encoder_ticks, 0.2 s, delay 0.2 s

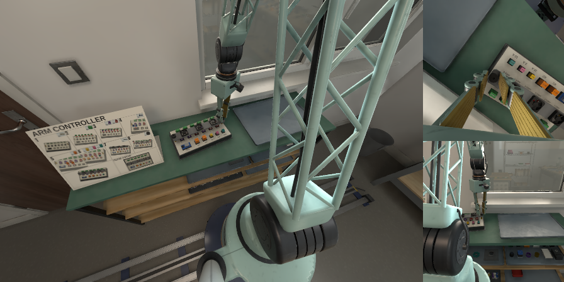R joints 6 25 130 1 24 140, 581 -53 924, 0 0 -100, -56 83 0, 31. Torso joints 76. Base. Camera 49 187 1495, 55 -18 -82, -31 -95 0
2112,2336,3531,2054,2325,3636,31,76,0,0,2048

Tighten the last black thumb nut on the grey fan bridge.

2112,2312,3523,2054,2357,3636,71,76,0,0,2048
